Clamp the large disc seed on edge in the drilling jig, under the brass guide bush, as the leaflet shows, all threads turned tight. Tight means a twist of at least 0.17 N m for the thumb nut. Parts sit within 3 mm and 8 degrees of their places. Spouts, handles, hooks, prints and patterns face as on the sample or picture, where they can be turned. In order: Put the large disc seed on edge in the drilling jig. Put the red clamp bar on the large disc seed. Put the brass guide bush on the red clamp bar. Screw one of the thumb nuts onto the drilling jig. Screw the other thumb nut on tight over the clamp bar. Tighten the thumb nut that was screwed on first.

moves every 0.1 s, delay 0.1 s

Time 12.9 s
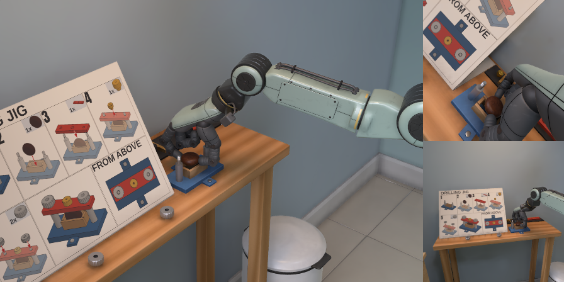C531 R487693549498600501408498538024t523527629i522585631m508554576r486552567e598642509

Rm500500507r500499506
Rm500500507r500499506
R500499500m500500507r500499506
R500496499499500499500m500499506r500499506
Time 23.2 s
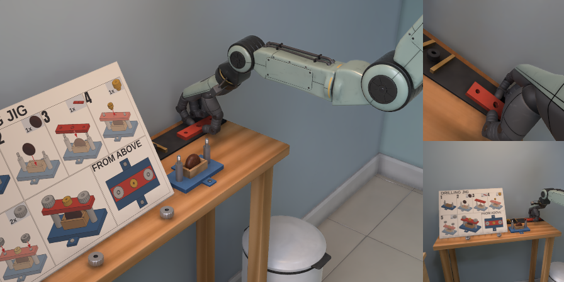C531 R491700596500600500423500564012t523536628i523582629m508553577r487550569e585634528

R500491500m500501499r500502499
R499483496
R498477489500499500500
R497473478500498500500
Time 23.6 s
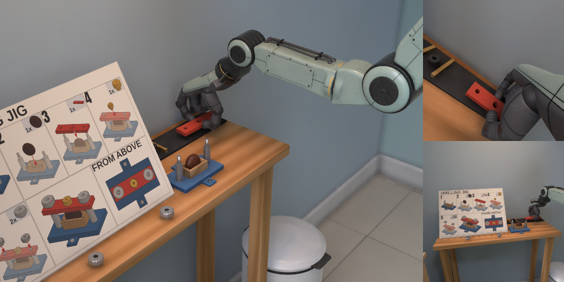C531 R491694594500600500423500563013t523536628i523582630m508554575r487552567e586635527

R495472466
R495476457500498499500
R495480453500498499500
R496484451499498500500
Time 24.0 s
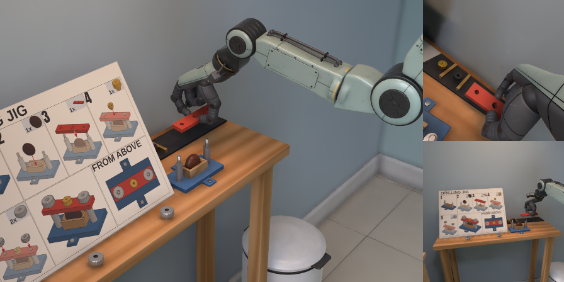C531 R489683576500600501421500561013t523536628i523582630m508554575r487552567e589638519

R498487450499498500500
R499491451
R500498453499499500500
R501503460
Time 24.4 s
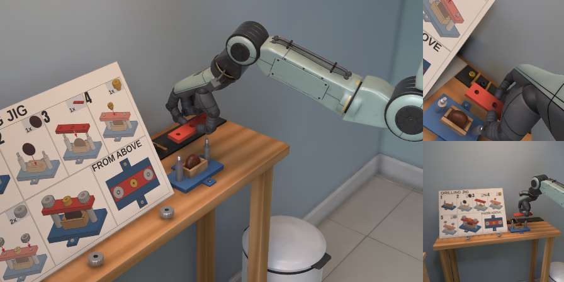C531 R488679555500600500420500560013t523536628i523582630m508554575r487552567e594641510

R501505471
R501504484
R500501494
hold
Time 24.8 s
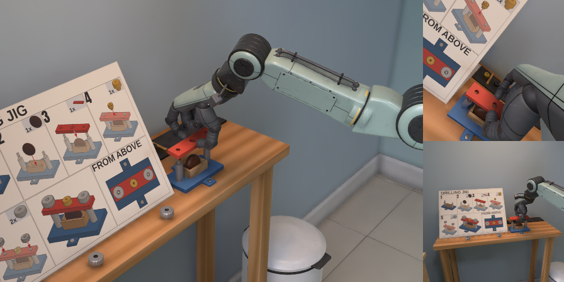C531 R489681546500600500420500559013t523536628i523582630m508554575r487552567e596642507

hold
hold
R501500501498500499500
R501500501496500498500
R500500501496500497500
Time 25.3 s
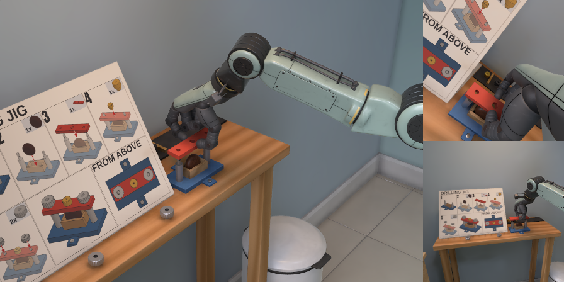C531 R489681547501600498420502559013t523536628i523582630m508554575r487552567e596642508

R500501501497500497500
R500501500497500498500
R501502500
R501506501
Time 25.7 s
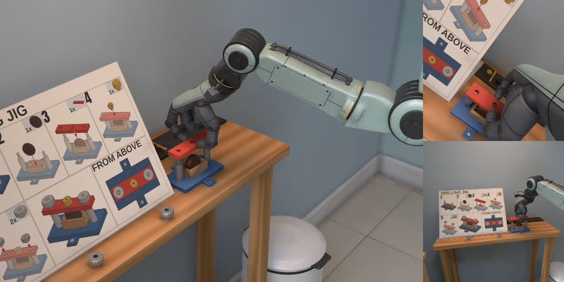C531 R489682546505600493420508559013t523536628i523582630m508554575r487552567e593641509

R500511500
R500512500
R500511500
R500507500
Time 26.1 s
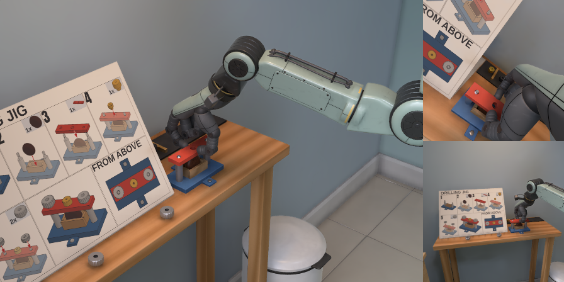C531 R489686547505600493420508559013t523536628i523582630m508554575r487552567e594641509

hold
hold
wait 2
Rt500512496i501491499
Rt501503507i499501511m500500502r500500501
